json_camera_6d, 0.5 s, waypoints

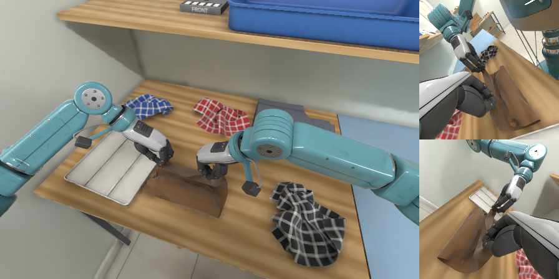R 8 95 492, 1 66 75, -89 -34 31, 0, tips 15 46 121, 21 54 124, 4 56 124. L -144 61 527, 0 65 76, -99 -11 9, 0, tips 13 -47 121, 22 -51 123, 4 -54 124. Base. Head 9 49. Camera 1323, 0 -66 -75
{"right": {"position": [0.008, 0.095, 0.492], "rotation": [-0.460, 0.668, -0.585, -0.888, -0.341, 0.308], "gripper": 0.000, "thumb": [0.015, 0.046, 0.121], "index": [0.021, 0.054, 0.124], "middle": [0.004, 0.056, 0.124]}, "left": {"position": [-0.144, 0.061, 0.527], "rotation": [-0.140, 0.748, -0.649, -0.990, -0.109, 0.088], "gripper": 0.000, "thumb": [0.013, -0.047, 0.121], "index": [0.022, -0.051, 0.123], "middle": [0.004, -0.054, 0.124]}, "base": [0.000, 0.000, 0.000], "head": [0.151, 0.851]}

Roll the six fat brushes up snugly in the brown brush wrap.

{"right": {"position": [0.012, 0.088, 0.501], "rotation": [-0.467, 0.666, -0.582, -0.884, -0.346, 0.313], "gripper": 0.000, "thumb": [0.017, 0.058, 0.116], "index": [0.020, 0.045, 0.120], "middle": [0.004, 0.051, 0.122]}, "left": {"position": [-0.143, 0.052, 0.535], "rotation": [-0.122, 0.750, -0.650, -0.992, -0.095, 0.077], "gripper": 0.000, "thumb": [0.017, -0.058, 0.116], "index": [0.020, -0.044, 0.120], "middle": [0.005, -0.049, 0.122]}, "base": [0.000, 0.000, 0.000], "head": [0.152, 0.851]}
